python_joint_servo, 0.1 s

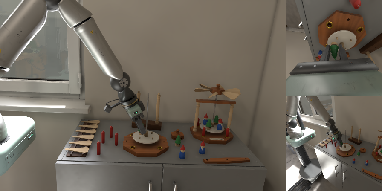R joints -19 32 -2 115 -8 8 10, 569 162 91, 41 9 -91, -26 97 -2, 27. Torso joints 524. Camera 521 -693 492, 5 96 -29, 100 -4 5
arm.servo_j([-0.334, 0.561, -0.028, 2.007, -0.137, 0.148, 0.176])
arm.gripper.move(0.027)
torso.move(0.524)

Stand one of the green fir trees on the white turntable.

arm.servo_j([-0.385, 0.576, -0.059, 2.016, -0.133, 0.126, 0.204])
arm.gripper.move(0.000)
